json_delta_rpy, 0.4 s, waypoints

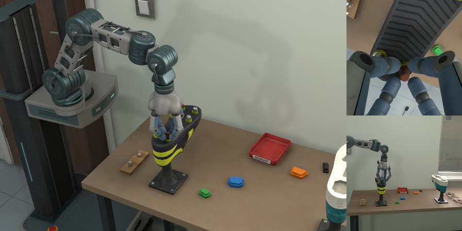R 570 -206 228, 0 0 -100, 92 -39 0, 22, tips 0 -21 158, 21 0 157, 0 21 157, -20 0 157. Base. Camera 1162 -1353 1157, -37 74 -56, 91 41 -5

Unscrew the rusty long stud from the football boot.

{"arm": {"position": {"x": -0.1, "y": -0.2, "z": -0.1}, "rotation": {"roll": 0.3, "pitch": 0.1, "yaw": -55.7}, "thumb": {"thumb_x": 0.0, "thumb_y": 0.1, "thumb_z": -0.1}, "index": {"index_x": -0.5, "index_y": 0.0, "index_z": 0.3}, "middle": {"middle_x": 0.0, "middle_y": -0.7, "middle_z": 0.1}, "ring": {"ring_x": 0.5, "ring_y": 0.0, "ring_z": 0.0}}, "base": {"forward": 0.1, "left": 0.0, "turn_left": 0.0}}
